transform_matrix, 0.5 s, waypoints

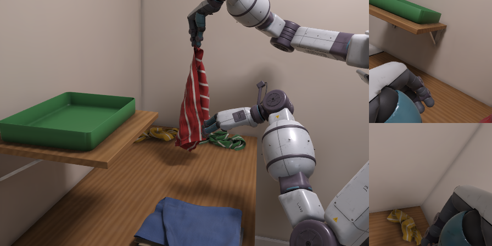R 721 -335 547, 3 1 -100, 69 -72 2, 0, tips 19 47 153, 29 62 155, 6 59 153. L 593 -132 258, 48 -58 -66, -77 -64 1, 59, tips 21 -18 153, 30 -98 155, 6 -97 155. Base. Camera 468 974 669, 20 -92 -33, -97 -23 4
right matrix: 0.721 0.692 0.034 0.721 0.692 -0.722 0.010 -0.335 0.031 0.017 -0.999 0.547; gripper: 0.000; thumb: 0.019 0.047 0.153; index: 0.029 0.062 0.155; middle: 0.006 0.059 0.153
left matrix: 0.424 -0.768 0.480 0.593 -0.502 -0.640 -0.581 -0.132 0.753 0.006 -0.657 0.258; gripper: 0.059; thumb: 0.021 -0.018 0.153; index: 0.030 -0.098 0.155; middle: 0.006 -0.097 0.155
base: 0.000 0.000 0.000

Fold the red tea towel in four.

right matrix: 0.895 0.445 0.007 0.720 0.443 -0.893 0.074 -0.335 0.040 -0.063 -0.997 0.542; thumb: 0.023 0.062 0.148; index: 0.029 0.051 0.151; middle: 0.006 0.057 0.152
left matrix: 0.448 -0.728 0.519 0.602 -0.468 -0.686 -0.558 -0.156 0.762 0.007 -0.647 0.248; thumb: 0.021 -0.019 0.153; index: 0.030 -0.097 0.155
